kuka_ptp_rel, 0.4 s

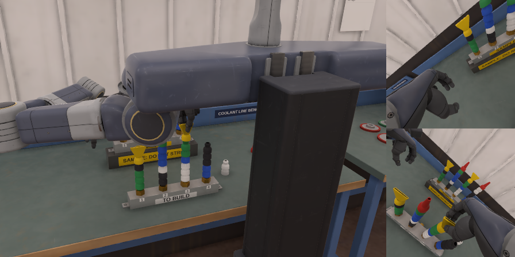R joints 17 93 -90 114 54 -87 90, 426 16 1112, 3 3 -100, 99 15 3, 5, tips 15 35 124, 25 55 125, 6 54 125, -10 43 56, -22 42 51. L joints 66 84 -94 99 55 -61 51, 541 310 1052, 0 0 -100, -99 -15 0, 39, tips 15 -20 124, 24 -73 125, 6 -74 125, -10 -41 66, -21 -39 60. Torso joints 684. Base. Camera -546 363 1555, 86 -33 -40, -35 -94 2

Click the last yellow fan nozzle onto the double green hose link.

R: PTP_REL {A1 -0.03, A2 -1.25, A3 -2.86, A4 0.25, A5 -2.34, A6 1.51, A7 1.51}
R: GRIP(0.0)
L: PTP_REL {A1 -0.07, A2 -0.11, A3 -0.11, A4 -0.25, A5 -0.03, A6 0.14, A7 -0.13}
L: GRIP(39.3)
SET_torso({t1 1.0})
